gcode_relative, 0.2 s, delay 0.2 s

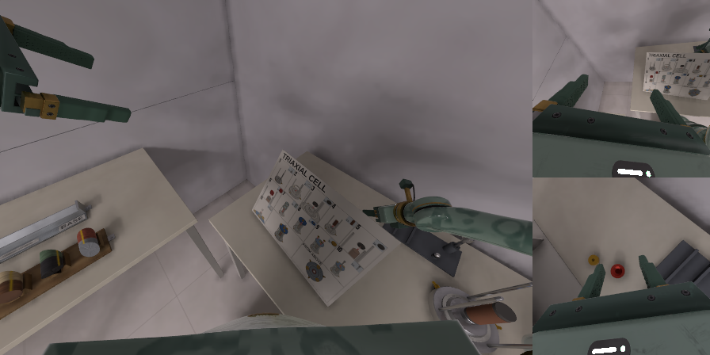R 433 -410 961, 56 4 -83, 9 -100 1, 60. L 396 230 1412, 69 -45 -57, -71 -59 -39, 110. Base. Camera 107 -4 1512, 68 -3 -73, -4 -100 0

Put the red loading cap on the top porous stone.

T1 G91 G1 X-7.3 Y3.2 Z-14.7 A0.5 B0.0 C2.3 S60.2
